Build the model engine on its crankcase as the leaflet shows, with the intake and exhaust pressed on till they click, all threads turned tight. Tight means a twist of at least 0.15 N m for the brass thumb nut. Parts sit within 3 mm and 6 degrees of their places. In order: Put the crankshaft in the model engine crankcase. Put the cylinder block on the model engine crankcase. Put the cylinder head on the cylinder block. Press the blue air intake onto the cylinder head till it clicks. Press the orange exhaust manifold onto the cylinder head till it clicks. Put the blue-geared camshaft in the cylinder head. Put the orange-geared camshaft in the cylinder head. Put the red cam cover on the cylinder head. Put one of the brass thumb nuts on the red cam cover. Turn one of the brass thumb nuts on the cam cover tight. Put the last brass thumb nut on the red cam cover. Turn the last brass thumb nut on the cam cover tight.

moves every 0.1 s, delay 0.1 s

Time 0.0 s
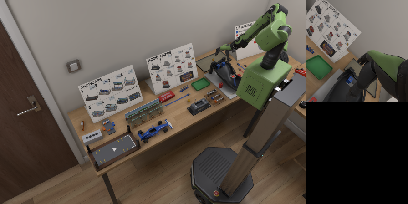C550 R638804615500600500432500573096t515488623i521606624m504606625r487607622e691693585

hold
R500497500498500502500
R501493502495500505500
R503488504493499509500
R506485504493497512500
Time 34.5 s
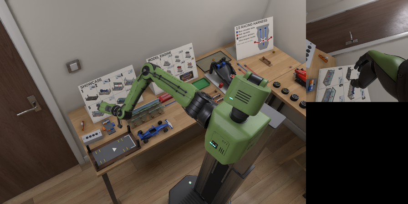C550 R427797484478570568406465505034t515523624i523571625m507571626r490540566e501717480

R500500500
R500504500e500504500
R500510500e500510500
R500517499e500517500
R500522499e501522500
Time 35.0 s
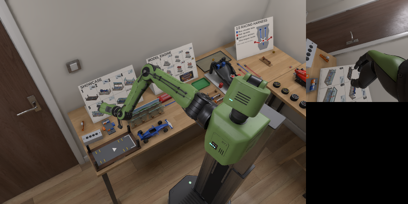C550 R427800484478570568406466505034t515523624i523571625m507571626r490540566e501719480

R500527500e502525501
R500527500e503526502
R499526499e502525501
R499523499e501523500
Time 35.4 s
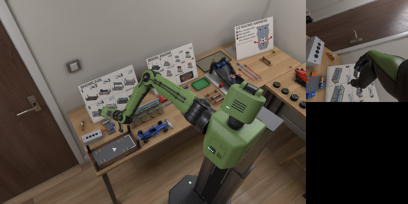C550 R427811484479571567406467505034t515523624i523571625m507571626r490540566e502729481

R500524499e500522500
R500525499e501523500
R499523499e500522500
R499522499e500522500
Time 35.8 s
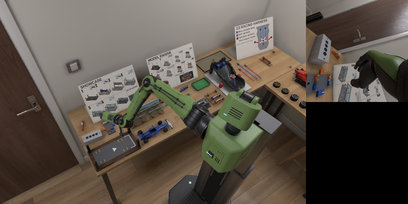C550 R427822484479571567406467505034t515523625i523571625m507571626r490540566e502739481

R500524499e500522500
R500525499e501523501
R499524499e500522500
R499520500e498519499
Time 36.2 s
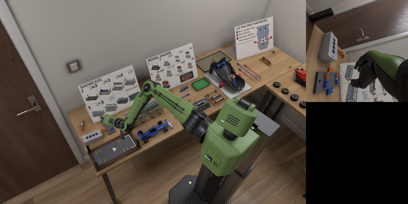C550 R427832484479571567406467505034t515523624i523571625m507571626r490540566e502749481

R500514500e497515498
R500507499e498508499
hold
hold
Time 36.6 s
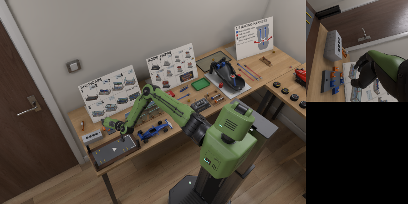C550 R427837484478570568406465505034t515523624i523571625m507571626r490540566e501756480

hold
hold
R496503497490503506500t500495500i500505500m500505500
R492505494480507512500t500487500i500513500m500513500
R490505493475509514500t500479500i500520500m500520500
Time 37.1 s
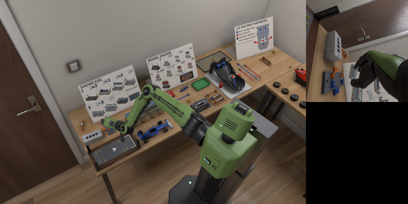C550 R426837483477573564408463509036t515522625i523572625m507572626r490540566e501756480

R490504492474509515500t500481500i500518500m500518500
R490503493474509515500
R489502492474509514500
R489502492473510514500
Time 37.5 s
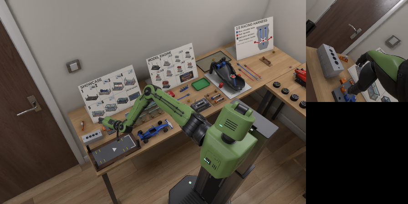C550 R421840479466587537420453537078t515500625i523593625m507593626r490540566e503758481

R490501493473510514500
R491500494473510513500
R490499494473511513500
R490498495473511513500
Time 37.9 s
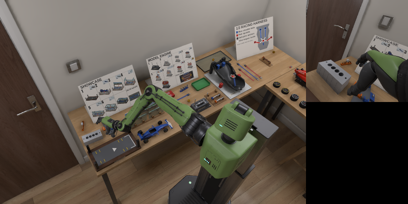C550 R416840475452587507437460567081t515499625i523594625m507595626r490540566e504760481

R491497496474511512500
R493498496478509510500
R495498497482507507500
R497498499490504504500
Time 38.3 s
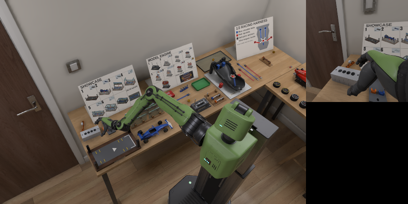C550 R412839472437576484455481587081t515499625i523594625m507595626r490540566e505763482

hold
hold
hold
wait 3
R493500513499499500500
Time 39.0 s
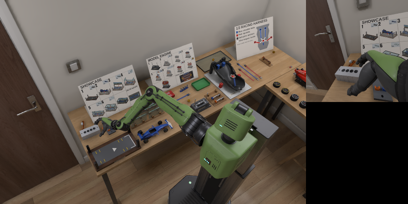C550 R411839472434572480459487590081t515499625i523594625m507595626r490540566e505763482

R486500526498497499500
R486500528497496499500
R490498523498497499500
R495498512
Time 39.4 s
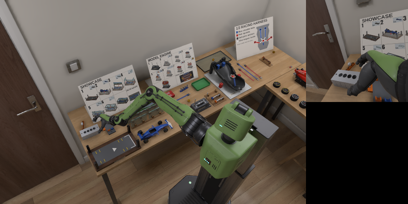C550 R406839480435572475455490589081t515499625i523594625m507595626r490540566e505763482

R499499503500500500500
hold
hold
hold
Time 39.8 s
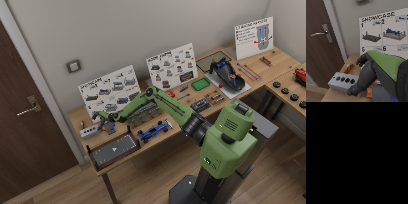C550 R405839483436572474454491588081t515499625i523594625m507595626r490540566e505763482

hold
hold
R497503503498500501500
R494509504495500502500
R493517501494500502500
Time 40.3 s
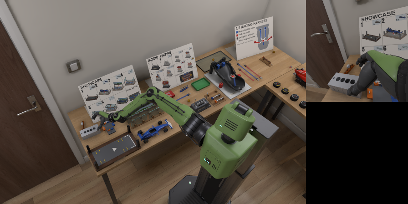C550 R404840484435571472454493589081t515499625i523594625m507595626r490540566e506765482

R493522496494499502500
R495522494495499501500
R497519495
R498515497
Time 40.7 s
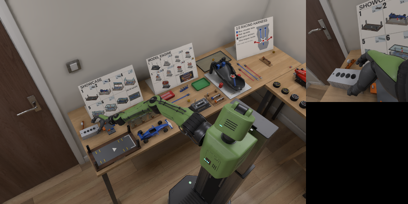C550 R402849482434567466453499588081t515499625i523594625m507595626r490540566e509780477

R499511498500500500500
R500505499
hold
R500500500
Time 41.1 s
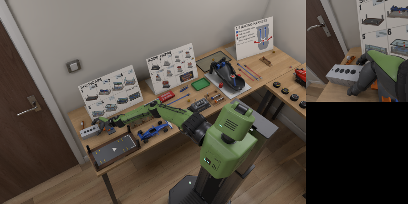C550 R402853481435568466453499588081t515499625i523594625m507595626r490540566e509786474

Rt500504500i500495500m500496500
hold
Rt500504500i500495500m500496500
Rt499504500i500495500m500495500
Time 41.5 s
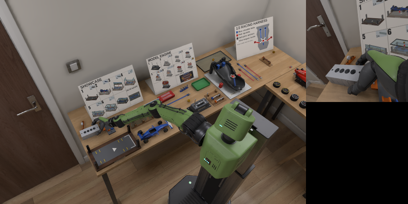C550 R402853481435568466453499588073t516502625i523590625m507591626r490540566e509787473

Rt499504500i500495500
Rt500504500i500495500m500495500
Rt500504500i500495500m500495500
Rt500504500i500495500m500495500
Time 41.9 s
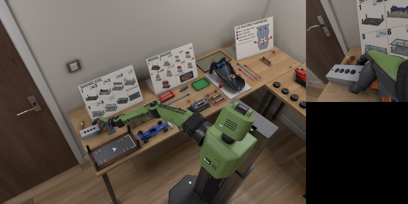C550 R402853481435567466453499588064t515507625i523584625m507586626r490540566e509787473

Rt500504500i500495500m500495500
Rt500504500i500495500m500495500
Rt500504500i500495500m500494500
Rt500499500i501500500m500494500
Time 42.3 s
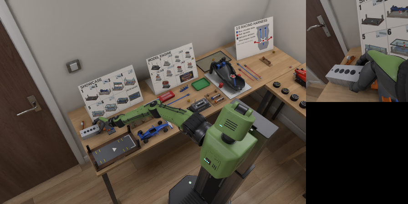C550 R402853482435567466453499588054t515510625i523579625m506580626r490540566e509787473

Rt500506500i500497500m500497499
Rt501522497i499490499m500491497r500500498
Rt503537492i498483497m499485495r500500497
Rt503540489i498481496m499482494
Rt503540489i498479496m499480494r500500497
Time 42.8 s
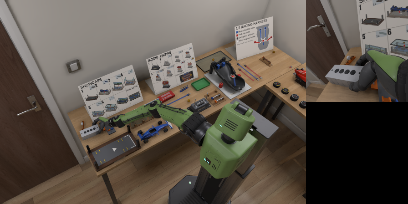C550 R402853481435567466453499588051t515512624i524578626m507578625r490540564e509787473

Ri498478495r500500497
hold
Rr500501497
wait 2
Rr500501498
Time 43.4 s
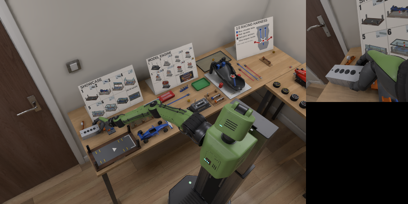C550 R402853481435567466453499588050t515513625i523578626m506578625r490541558e509787473

R501500500500500500500
hold
Rr500501499
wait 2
R501498500
R501494500e500494501
R500487500e500488499
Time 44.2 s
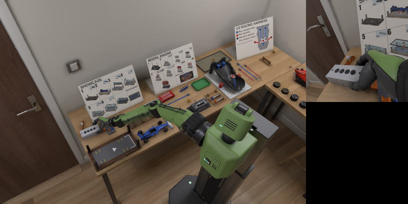C550 R402853482435568466453499588050t514513625i523578626m506577625r490543556e509786474

R500481500e500482499
R500476499e500477502
R501473499e500473505
R500475500e500475503
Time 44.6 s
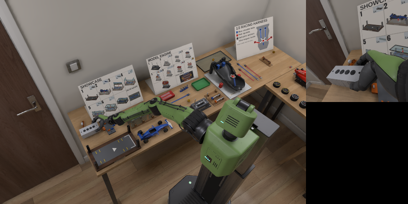C550 R402845482435568466453499588050t514513625i523577626m506578625r490543556e509779474

R500478500e500479500
R500478500e500479500
R500477500e500478500
R500476500e500477500
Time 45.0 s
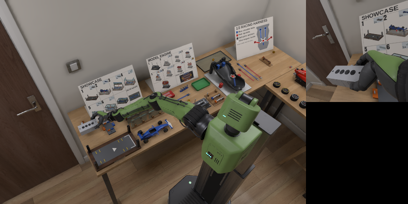C550 R402835482435568466453499588050t514513625i523577626m506578625r490543556e510768475

R500477499e500478500
R499477499e500478500
R499479500e500480499
R500478500e500479500
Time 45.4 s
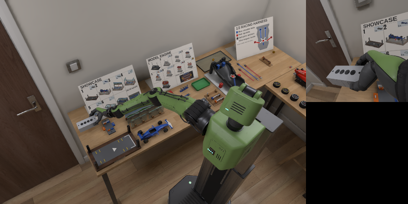C550 R402825482435568466453499588050t514513625i523577626m506578625r490543556e510759475

R500479500e500479500
R500478500e500480500
R500482500e500483497
R500487500e500488495
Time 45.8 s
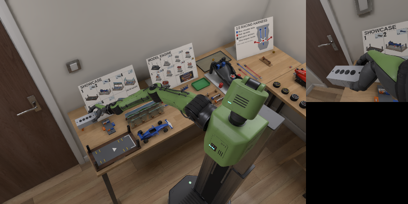C550 R402816482435568466453499588050t514513625i523577626m506578625r490543556e510750475

R500493499
hold
hold
hold
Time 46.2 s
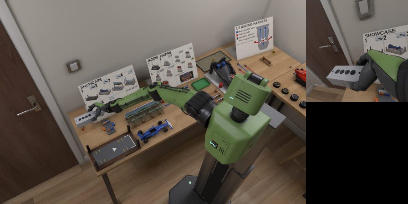C550 R402813481435568466453499588050t514513625i523577626m506578625r490543556e510747474

R500499500
hold
R499498496502497500500
R497496492504494500500
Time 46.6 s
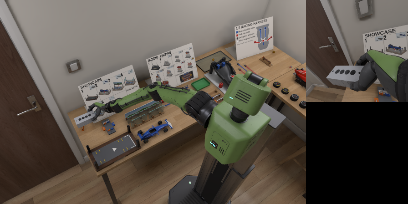C550 R402813481435568466453499588050t514513625i523577626m506578625r490543556e509747474

R496494487507489500500
R496492481510484499500
R497490475514479499500
R498489471516476500500
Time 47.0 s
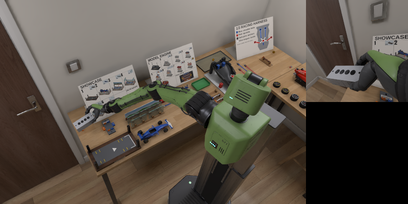C550 R401811476441572463440491579050t514513625i523577626m506578625r490543556e509745474

R500488469518474501500
R501489469518474502500
R502489470518474503500
R504490470518474503500
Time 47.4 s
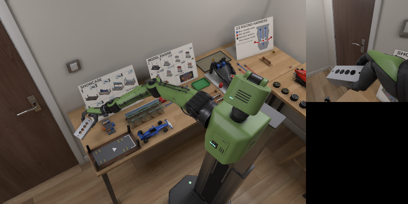C550 R401807461456583465413472541050t514513625i523577626m506577625r490543556e508741476

R506490470518475504500
R507490470518475505500
R508490471518474507500
R509491471517474507500
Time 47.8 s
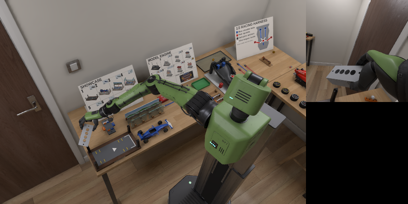C550 R404803449463589474408460496050t514513625i523577626m506577625r490543556e507737478

R511492472516475508500
R512492472516475509500
R512491472516475510500t505540489i499479495
R514492472516475510500
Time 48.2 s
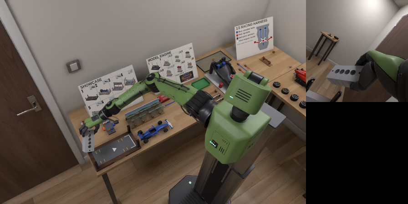C550 R408800437459590482424456453050t514513625i523577626m506577625r490543556e506734478

R515491472515474511500
R515491473514474512500
R516492474513475513500
R518491473513475514500
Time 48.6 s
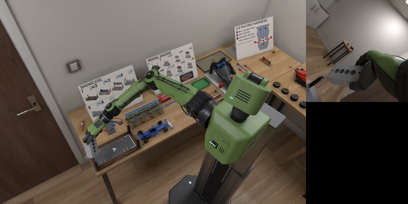C550 R414796425450585484457460419050t515513625i524577625m506577625r490543556e505729479

R520491473512475515500
R521491473510474515500
R521491475509475515500
R520492477508477515500
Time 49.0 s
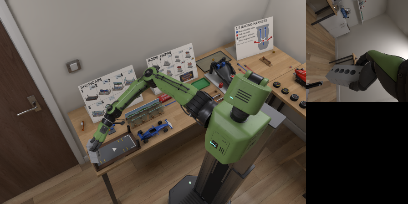C550 R423793413439575477499470405050t515513625i524577625m506577625r490543556e503725480

R514494485505485510500
R506497494502494504500
hold
hold
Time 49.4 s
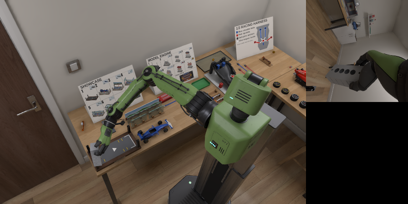C550 R427791407434569470520478405050t516513625i524577625m506577625r490543556e502722479

R500499500
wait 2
Rt502540488
R500499500
hold
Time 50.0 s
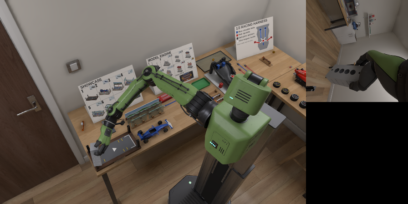C550 R427790407435569470520478405050t515513625i524577625m506577625r490543556e502722479

hold
hold
B498500496
B494500489
B489500479
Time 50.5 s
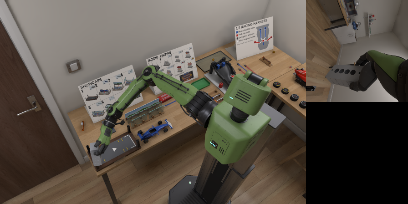C550 R427790408435570470520478405050t515513624i524577625m506577625r490543556e502722480

B484500469
B480501459
R502499502 B475501451
B471502445
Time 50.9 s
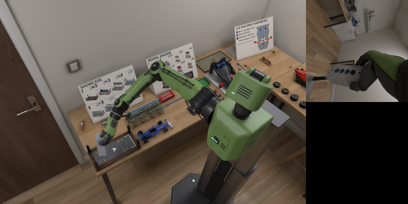C550 R434791427432570476511478403050t515513624i524577625m506577625r490543556e515722492

B468502438
R502498501 B466502432
B463503428
B460503424
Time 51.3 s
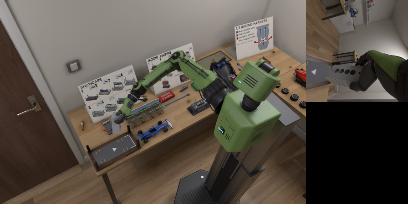C550 R454791465429570489493478403050t515513624i524577625m506577625r490543556e546722513

B459503423
R501499499 B458503421
B458503420
B459503422
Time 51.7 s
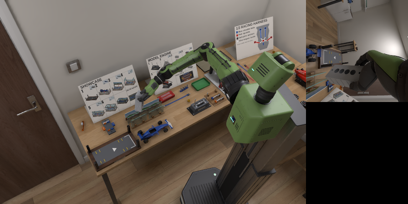C550 R490791507428569506470477407050t515513624i524577625m506577625r490543556e590722531

B460503423
B462503426
B464503431
B466503436
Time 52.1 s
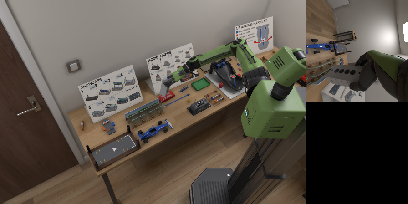C550 R534790539432569523449477417050t515513624i524577625m506577625r490543556e637722539

B470502443
B474502451
R497500498 B478502458
B482501466
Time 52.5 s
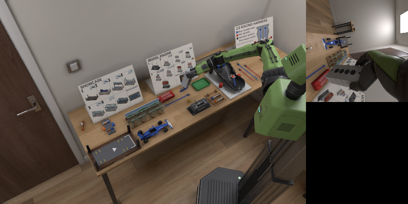C550 R572790555437569535435477427050t515513624i524577625m506577625r490543556e674722537

B486501475
B491501483
R497499499
hold
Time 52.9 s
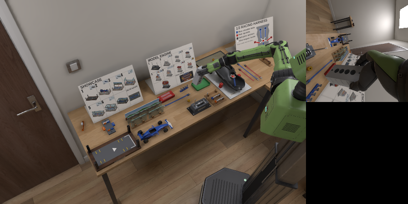C550 R590790560440569540429477433050t515513624i524577625m506577625r490543556e690722534

hold
hold
hold
hold
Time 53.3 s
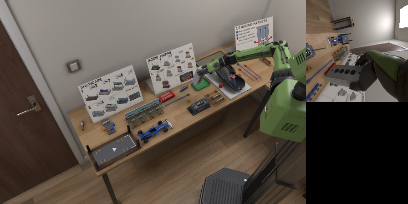C550 R589790560440569540429478433050t515513624i524577625m506577625r490543556e690722534

hold
hold
hold
hold
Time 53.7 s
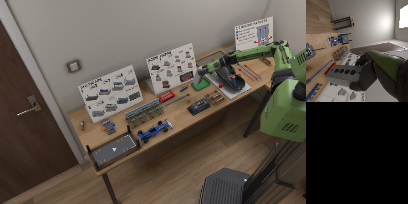C550 R589790560440569540429478433050t515513624i524577625m506577625r490543556e690722534

R501499499
hold
hold
hold
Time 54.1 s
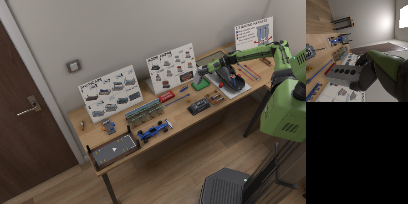C550 R590790560440569540429477433050t515513624i524577625m506577625r490543556e690722534

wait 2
R500503500e500504500
R500511500e500512500
R499517500e500518500
R499518500e500519500
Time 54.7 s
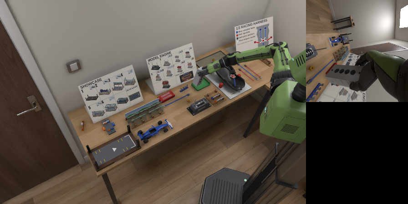C550 R590794560440569540429478433050t515513624i524577625m506577625r490543556e690724534

R499513500e500513500
hold
hold
hold
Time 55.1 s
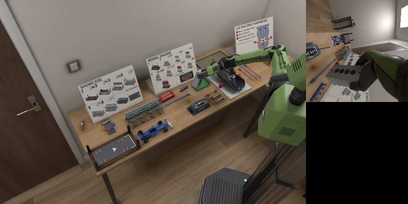C550 R589798560440569540429477433050t515513624i524577625m506577625r490543556e690730534

hold
hold
R503504496489505499500
R506508492479510498500
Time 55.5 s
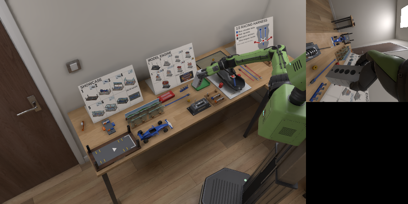C550 R590798560441570539428476434050t515513624i524577625m506577625r490543556e690730534

R507509490474513497500
R507508490473514497500
R506508490473514497500
R506507490473513497500
